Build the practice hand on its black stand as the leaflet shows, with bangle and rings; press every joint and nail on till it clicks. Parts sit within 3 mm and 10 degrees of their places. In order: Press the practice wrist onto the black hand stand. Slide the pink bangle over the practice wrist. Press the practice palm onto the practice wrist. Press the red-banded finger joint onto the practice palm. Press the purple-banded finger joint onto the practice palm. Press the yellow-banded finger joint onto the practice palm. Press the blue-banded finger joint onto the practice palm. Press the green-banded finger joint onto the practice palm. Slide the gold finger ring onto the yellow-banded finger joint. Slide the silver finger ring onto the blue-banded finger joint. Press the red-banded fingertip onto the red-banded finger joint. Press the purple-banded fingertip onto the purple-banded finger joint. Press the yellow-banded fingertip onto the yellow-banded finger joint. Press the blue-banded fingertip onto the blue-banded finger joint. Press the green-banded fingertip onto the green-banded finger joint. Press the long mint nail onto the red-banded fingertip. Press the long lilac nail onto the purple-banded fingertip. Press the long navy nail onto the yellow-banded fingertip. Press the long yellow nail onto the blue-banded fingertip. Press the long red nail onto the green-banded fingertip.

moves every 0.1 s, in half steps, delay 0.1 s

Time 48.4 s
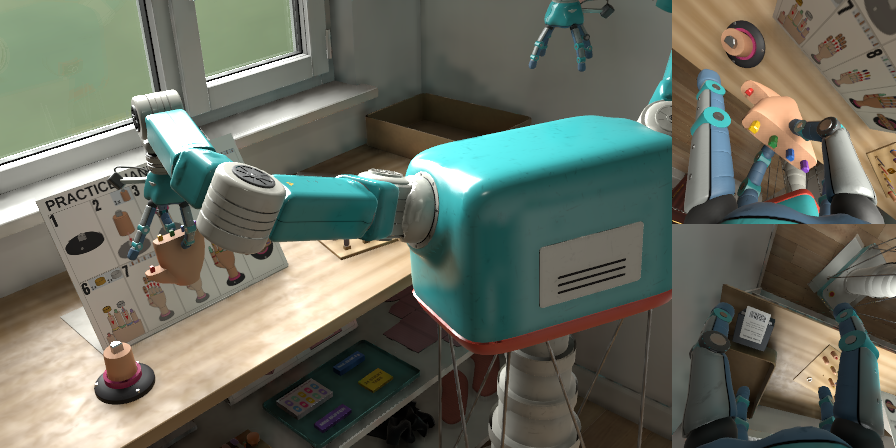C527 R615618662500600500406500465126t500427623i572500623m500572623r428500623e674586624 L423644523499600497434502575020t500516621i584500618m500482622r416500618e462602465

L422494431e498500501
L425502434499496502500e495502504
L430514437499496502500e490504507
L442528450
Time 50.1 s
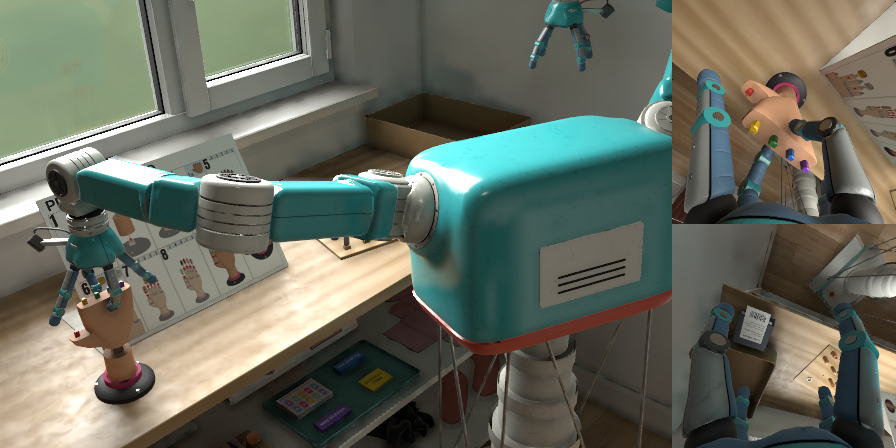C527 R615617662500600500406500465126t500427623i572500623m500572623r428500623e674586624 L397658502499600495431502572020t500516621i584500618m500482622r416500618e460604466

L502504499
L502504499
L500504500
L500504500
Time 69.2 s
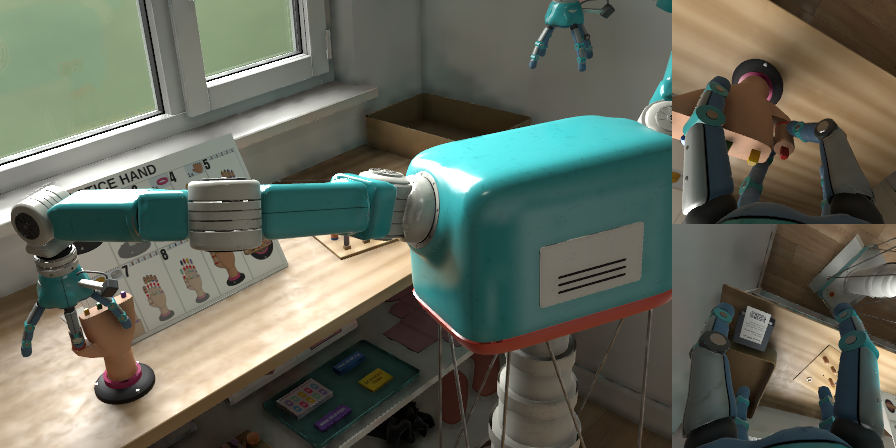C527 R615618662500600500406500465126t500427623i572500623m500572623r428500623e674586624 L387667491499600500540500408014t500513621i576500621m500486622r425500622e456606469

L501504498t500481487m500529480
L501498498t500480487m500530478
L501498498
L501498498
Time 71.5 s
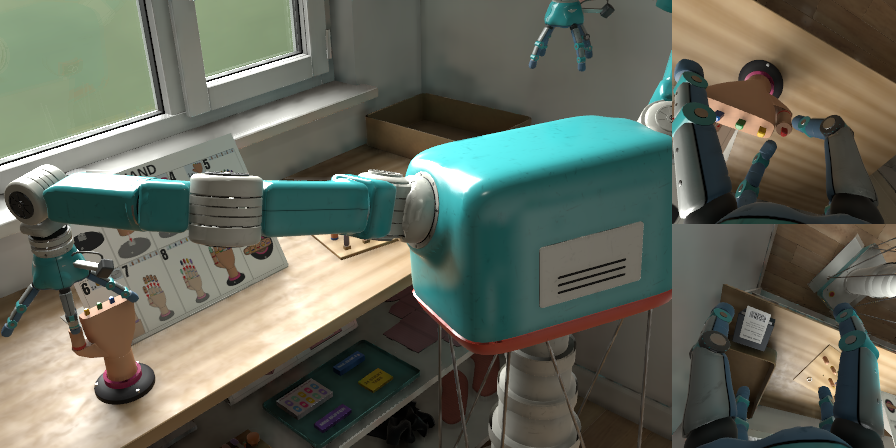C527 R615617662500600500406500465126t500427623i572500623m500572623r428500623e674586624 L388658492500600500539500408029t500521623i595500610m500479623r406500610e457605469

L532458547498528501500i501500499
L547470570500538500500
L555482582500544500500e505502495
L558490585500548500500e499510496
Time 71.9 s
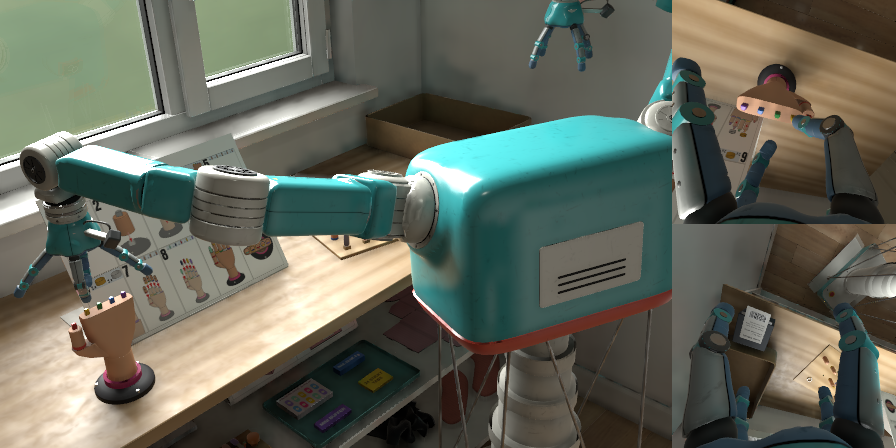C527 R615617662500600500406500465126t500427623i572500623m500572623r428500623e674586624 L394649501500600500521500402029t500522623i596500609m500479623r404500608e458603469

L558494587500552500500
L558498587500554500500
L558500587500554500500
L556500586501554498500
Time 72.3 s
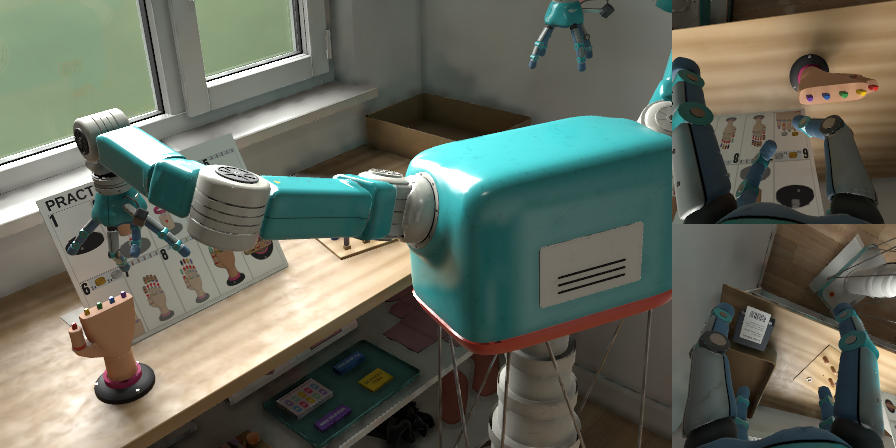C527 R615617662500600500406500465126t500427623i572500623m500572623r428500623e674586624 L407648520499600499482499402029t500522623i596500609m500479623r404500608e457604469

L556500586501558498500
L556500586500560500500e464510535
L558500587500560500500
L558500585500560500500
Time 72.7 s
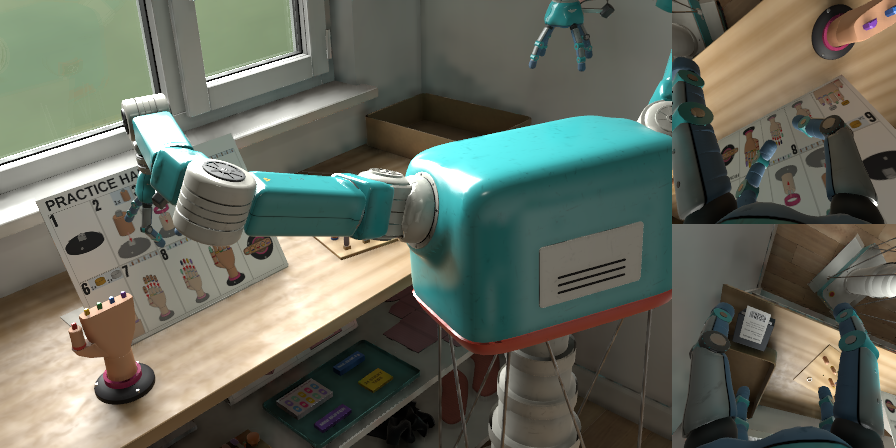C527 R615617662500600500406500465126t500427623i572500623m500572623r428500623e674586624 L419649540500600499442499419029t500522623i596500609m500479623r404500608e451604475

L558500587502562499500
L556498588502562499500
L556498586500562500500
L558500585500562500500
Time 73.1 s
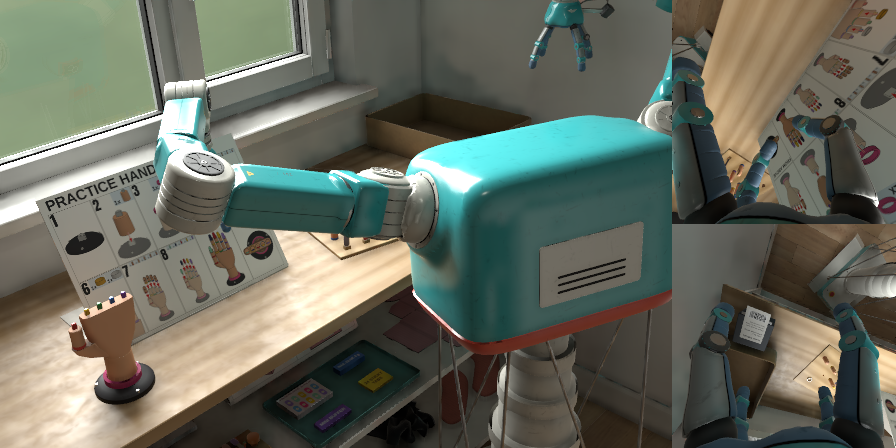C527 R615617662500600500406500465126t500427623i572500623m500572623r428500623e674586624 L432649559500600500411500454029t500522623i596500609m500479623r404500608e443605488

L558500585500562500500
L558500585500562500500
L558500587502562499500
L558500587502562499500e488502597
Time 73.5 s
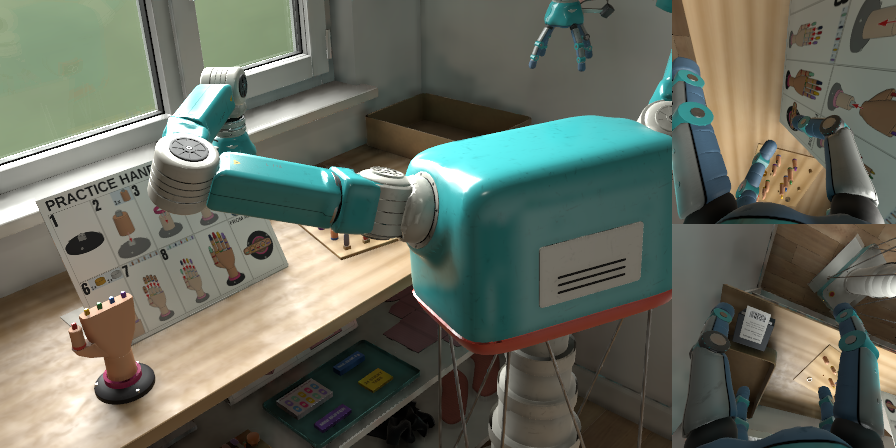C527 R615617662500600500406500465126t500427623i572500623m500572623r428500623e674586624 L445650578500600499400500501029t500522623i596500609m500479623r404500608e435606508

L558498585500560500500
L558498585500560500500
L558500585500558500500
L558504585501556502500
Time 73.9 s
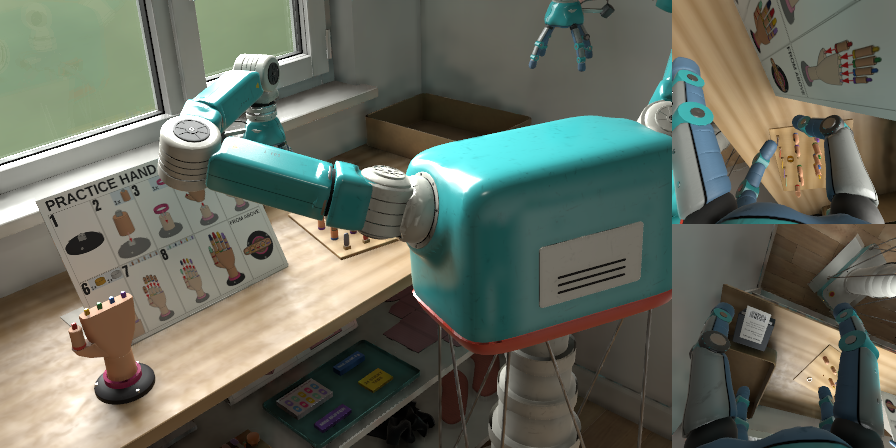C527 R615617662500600500406500465126t500427623i572500623m500572623r428500623e674586624 L457650598500600499411500546029t500522623i596500609m500479623r404500608e434607530

L558512585502556501500
L554526580502554499500
L548542574500552500500
L541560563500550500500
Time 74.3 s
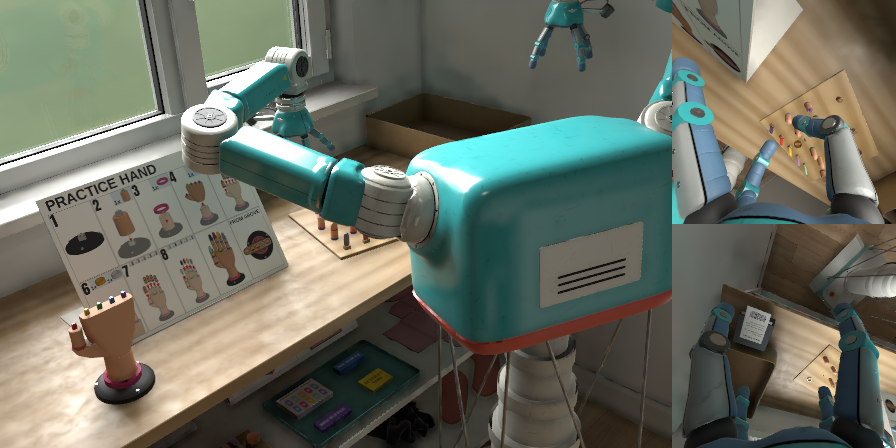C527 R615617662500600500406500465126t500427623i572500623m500572623r428500623e674586624 L470654617499600499438500579029t500521623i596500609m500479623r404500608e439611552

L533574549500546500500
L521576531502540499500
L513572517502534499500
L507560509502526499500
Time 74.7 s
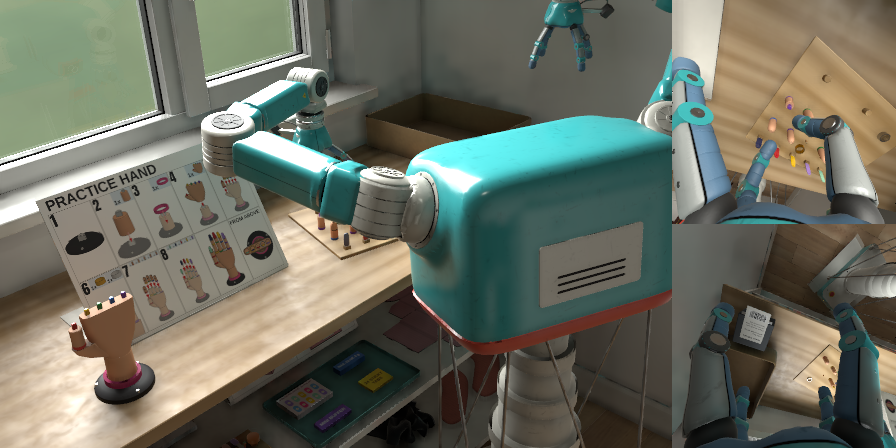C527 R615618662500600500406500465126t500427623i572500623m500572623r428500623e674586624 L477669628499600499470501595029t500521623i596500609m500479623r404500608e444619564

L503550503501520502500
L502536499501512502500
L501524498
L499512498
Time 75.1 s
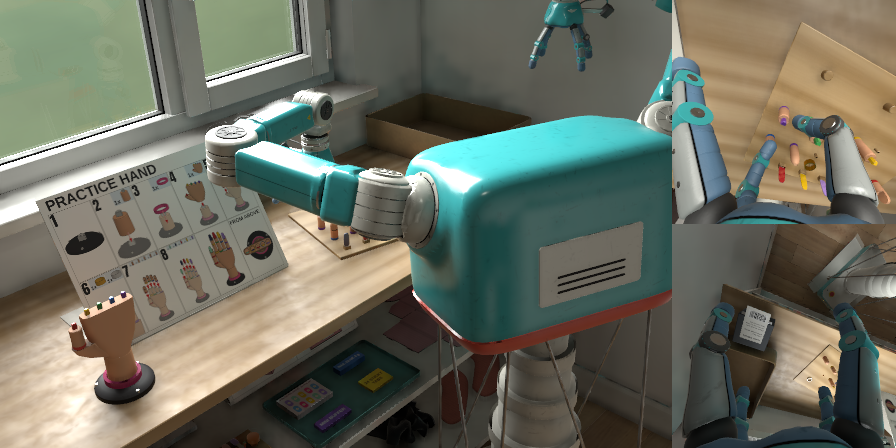C527 R615618662500600500406500465126t500427623i572500623m500572623r428500623e674586624 L478681629499600499485501599029t500521623i596500609m500479623r404500608e444625566

L499502498500500500500
hold
hold
L501508498
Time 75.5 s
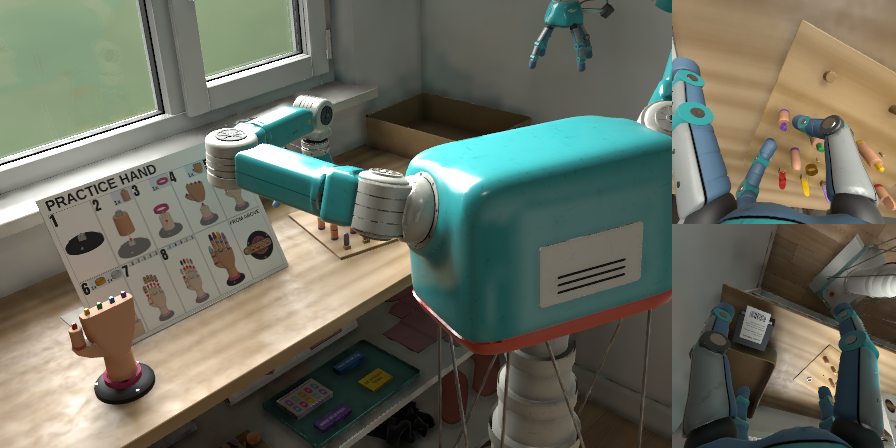C527 R615617662500600500406500465126t500427623i572500623m500572623r428500623e674586624 L478683629499600499485501599029t500521623i596500609m500479623r404500608e444626566

L501518498e500502500
L501526498
L501526498501500498500
L501526498
